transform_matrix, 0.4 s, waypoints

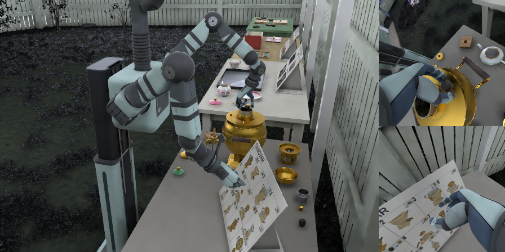R 473 -189 932, 36 73 -58, 70 -62 -35, 20, tips 12 17 104, 13 62 105, 5 37 62, -8 33 56. L 433 351 976, 33 4 -94, 94 10 33, 34, tips 12 -16 104, 20 -62 105, 6 -62 105, -8 -34 55. Base. Camera 570 -1180 1611, -24 87 -44, 96 27 0
right matrix: 0.620 0.699 0.356 0.473 0.282 -0.622 0.731 -0.189 0.732 -0.353 -0.583 0.932; gripper: 0.020; thumb: 0.012 0.017 0.104; index: 0.013 0.062 0.105; middle: 0.005 0.037 0.062; ring: -0.008 0.033 0.056
left matrix: -0.112 0.939 0.325 0.433 0.994 0.105 0.039 0.351 0.003 0.327 -0.945 0.976; gripper: 0.034; thumb: 0.012 -0.016 0.104; index: 0.020 -0.062 0.105; middle: 0.006 -0.062 0.105; ring: -0.008 -0.034 0.055
base: 0.000 0.000 0.000

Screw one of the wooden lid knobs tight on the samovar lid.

right matrix: 0.613 0.708 0.352 0.473 0.294 -0.617 0.730 -0.189 0.733 -0.343 -0.587 0.932
left matrix: -0.172 0.928 0.329 0.433 0.985 0.163 0.056 0.351 -0.001 0.334 -0.943 0.976; gripper: 0.033; thumb: 0.013 -0.016 0.104; index: 0.020 -0.063 0.105
